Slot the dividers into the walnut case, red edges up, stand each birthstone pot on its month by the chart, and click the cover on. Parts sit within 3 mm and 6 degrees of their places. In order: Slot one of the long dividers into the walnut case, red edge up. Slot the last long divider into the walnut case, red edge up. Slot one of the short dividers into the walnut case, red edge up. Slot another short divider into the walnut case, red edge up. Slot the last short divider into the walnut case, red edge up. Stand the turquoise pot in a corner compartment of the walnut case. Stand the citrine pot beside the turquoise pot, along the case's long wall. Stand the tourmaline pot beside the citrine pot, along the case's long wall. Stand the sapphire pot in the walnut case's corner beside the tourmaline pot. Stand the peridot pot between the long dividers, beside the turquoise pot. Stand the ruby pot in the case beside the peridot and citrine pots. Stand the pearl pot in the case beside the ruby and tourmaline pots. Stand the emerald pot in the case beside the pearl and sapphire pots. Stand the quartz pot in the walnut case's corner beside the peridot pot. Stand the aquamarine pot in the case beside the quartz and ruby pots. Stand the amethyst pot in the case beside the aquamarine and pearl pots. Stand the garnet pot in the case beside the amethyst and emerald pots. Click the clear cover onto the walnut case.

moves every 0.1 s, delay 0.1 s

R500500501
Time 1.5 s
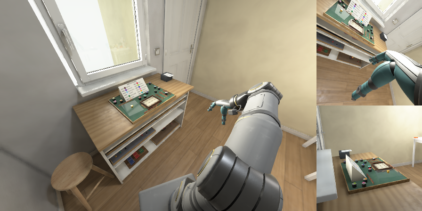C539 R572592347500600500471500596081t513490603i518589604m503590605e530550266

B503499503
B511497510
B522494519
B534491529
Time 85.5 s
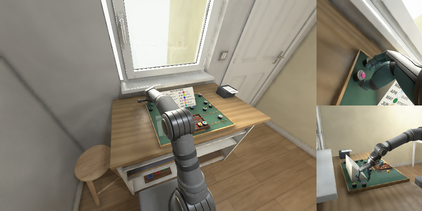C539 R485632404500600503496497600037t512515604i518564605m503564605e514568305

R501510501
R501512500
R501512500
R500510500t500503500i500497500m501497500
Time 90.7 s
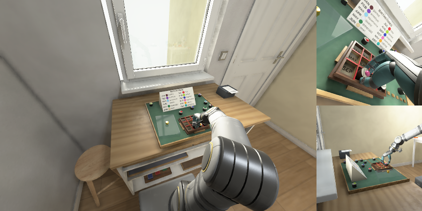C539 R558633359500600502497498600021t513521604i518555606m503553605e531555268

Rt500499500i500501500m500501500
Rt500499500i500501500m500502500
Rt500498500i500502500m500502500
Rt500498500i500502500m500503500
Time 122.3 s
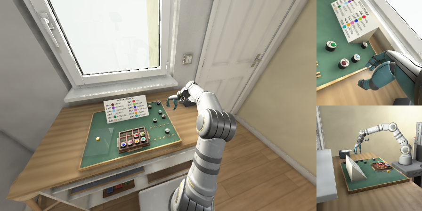C539 R516621394492599494430498571037t513515604i518564606m503564605e539564305

R419517540498515504500
R428520536499514503500
R444518528499511503500
R461514520500508502500
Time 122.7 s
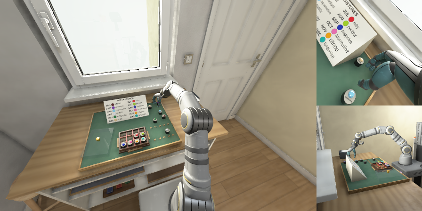C539 R494625405487599493441498581037t513515604i518564606m503564605e532569313

R478508511
hold
hold
hold
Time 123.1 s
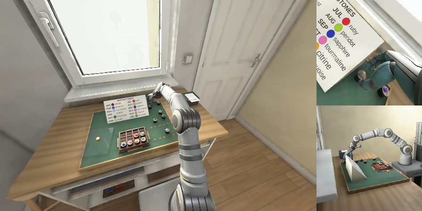C539 R484628410485599494447497584037t513515604i518564606m503564605e526574317

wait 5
R501500500
hold
hold
R501502501
R501506501
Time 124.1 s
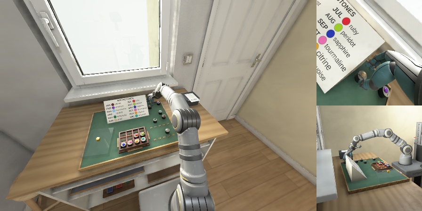C539 R484629410485599494447497585037t513515604i518564606m503564605e526574317

R501510501
R500512500
R500511500
R500509500t500503500i500496500m500497500
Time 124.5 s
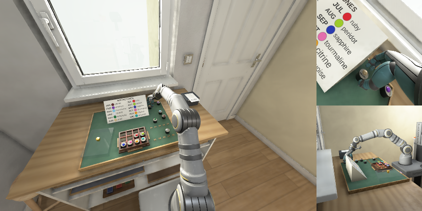C539 R484632410485599494447497585037t513515604i518564606m503564605e526575317

Rt500505500i500494500m500495500
Rt500505500i500494500m500495500
Rt500504500i500493500m500495500
Rt500504500i500493500m500495500
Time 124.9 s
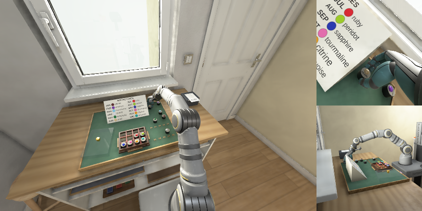C539 R484633410485599494447497585027t513519604i518558606m504559605e527575318

Rt500499500i500498499m500495500
Rm500495500
Rm500495500
Rm500495500
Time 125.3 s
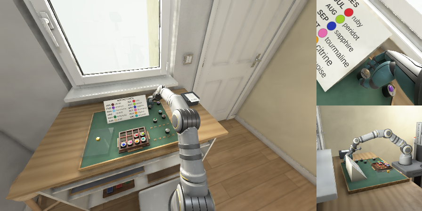C539 R484633410485599494447497585024t513518605i518556605m504553606e527575318

Rt500506499i499497499m500499499
Rt500512498i499494499m500499498
Rt501516497i499492498m500497498
R500499500t501512498i500494499
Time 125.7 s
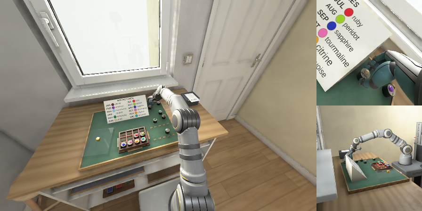C539 R484633410485599494447497585022t513520604i518555605m503553605e527575318

R500493500t501510498i500493499
R500484500i500493498
R501467500
R501452500
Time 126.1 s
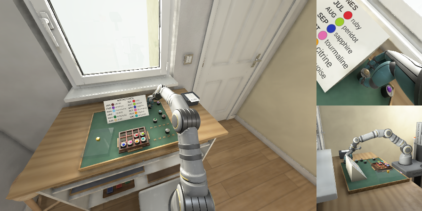C539 R484630410485599494447497585021t513520604i518555605m503553605e526575317

R501441500
R500439500
R500448500
R500461499
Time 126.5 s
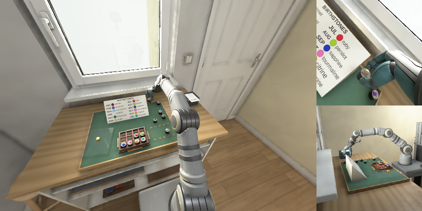C539 R484614410485599494447497585021t513520604i518555605m503553605e525574316

R498477493499499500500
R496489485499497500500
R490495469500494500500
R485498454500490500500
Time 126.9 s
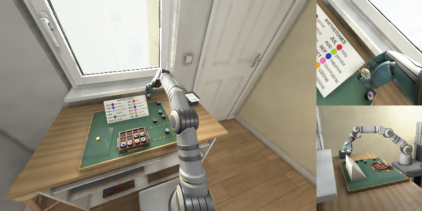C539 R483606408486599493445498584021t513520604i518555605m503553605e524573316

R479499437500487500500
R475499426500485500500t501512497i499492498
R473500419500483500500t501513497i499491498
R473500416500482500500t501515496i499490497m500495498
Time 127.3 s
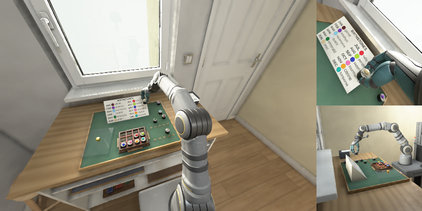C539 R477606389486599492435497576021t513520604i518555605m503553605e527562303

R472503415499482500500
R472506415499482500500
R472517416499483500500
R473529420499483499500
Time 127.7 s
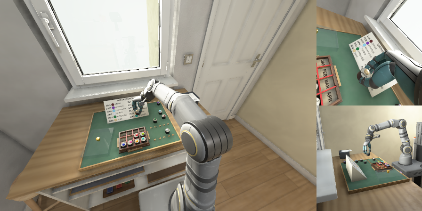C539 R467608360488599490420497560021t513520604i517555605m503552605e527553280

R477542431499485500500
R482549445499488500500
R489544463499492500500
R494533478t500512497i500491497m501496498
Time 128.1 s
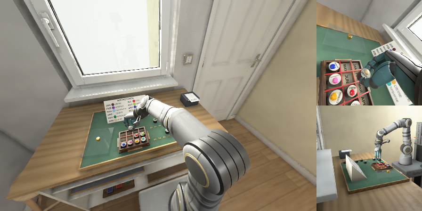C539 R461621340490599488413497548021t513520604i517555605m503552605e527551271

R498520490t500510498i500493498m501497499
hold
hold
hold
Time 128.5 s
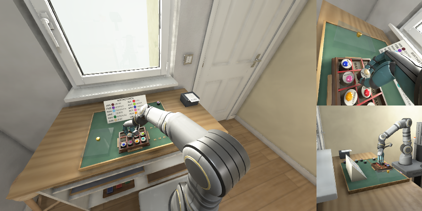C539 R460626338490599487412497547021t512520604i518555605m504553605e526551272

R500500501
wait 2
R499500501
R499500502
R499502502
